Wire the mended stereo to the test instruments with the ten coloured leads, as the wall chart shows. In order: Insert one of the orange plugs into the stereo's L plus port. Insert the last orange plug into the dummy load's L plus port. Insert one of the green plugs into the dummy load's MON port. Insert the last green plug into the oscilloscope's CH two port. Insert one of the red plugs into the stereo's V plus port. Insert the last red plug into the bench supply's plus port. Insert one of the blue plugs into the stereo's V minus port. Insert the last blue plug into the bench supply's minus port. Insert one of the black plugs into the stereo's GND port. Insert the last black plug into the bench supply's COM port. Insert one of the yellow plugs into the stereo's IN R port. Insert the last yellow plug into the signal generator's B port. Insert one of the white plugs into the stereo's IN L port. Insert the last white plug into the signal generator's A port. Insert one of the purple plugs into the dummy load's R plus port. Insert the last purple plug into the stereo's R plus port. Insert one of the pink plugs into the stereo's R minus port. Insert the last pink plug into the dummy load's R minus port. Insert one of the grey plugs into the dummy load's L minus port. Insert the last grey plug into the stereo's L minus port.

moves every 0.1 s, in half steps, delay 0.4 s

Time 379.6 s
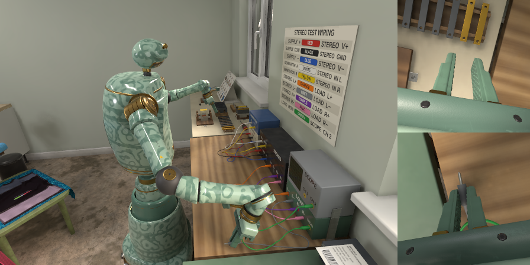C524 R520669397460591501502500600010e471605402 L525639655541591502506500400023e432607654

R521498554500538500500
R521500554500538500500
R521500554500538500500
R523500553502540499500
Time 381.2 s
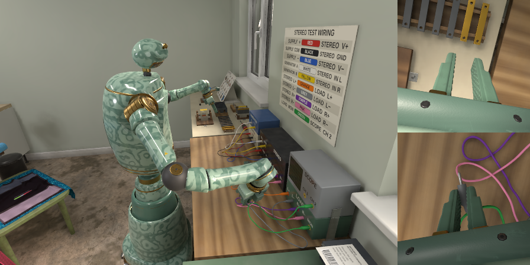C524 R538662437483591537591500542010e476605405 L525639655541591502506500400023e432607654

R523498550500538497500
R523500550502538499500
R523500550500538500500
R523500550500538500500
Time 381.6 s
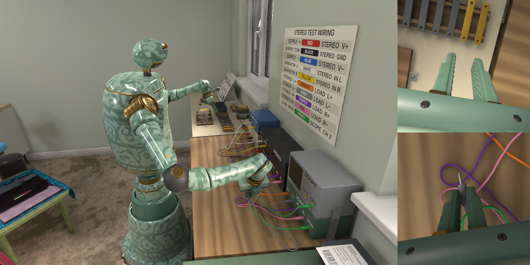C524 R543662448493591540599501515010e476609407 L525639655541591502506500400023e432607654

R522500548500538500500
R522498548500538500500
R524498547500538500500
R523500550500538500500
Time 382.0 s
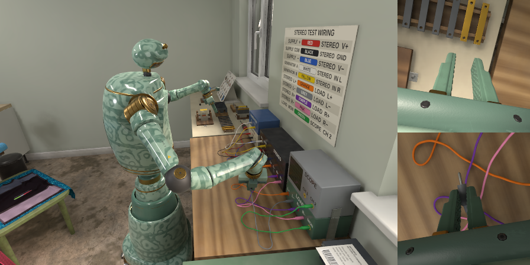C524 R548662459506591540599500486010e477611410 L525639655541591502506500400023e432607654

R522500548500538500500
R522500548500538500500
R522498548499538498500
R521498546499538498500
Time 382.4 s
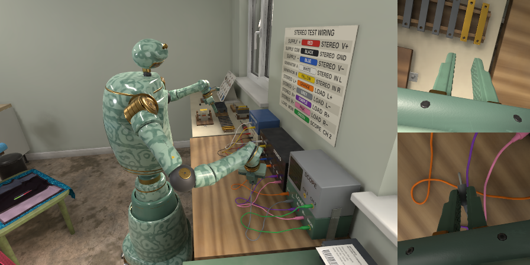C524 R553662470517591537591500458010e480614415 L525639655541591502506500400023e432607654

R521500546500538500500
R523500545500538500500
R521500546500538500500e520518555
R521500546500538500500
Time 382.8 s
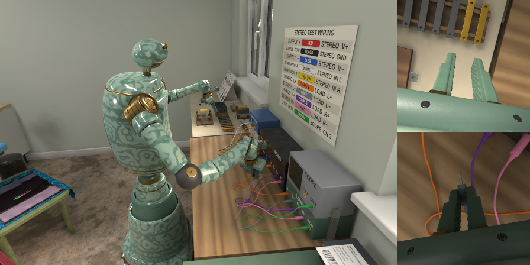C524 R559662482528592529573500431010e486618424 L525639655541591502506500400023e432607654

R520500545499538498500
R522502541499538498500
R523508533500538500500
R524518520500538500500
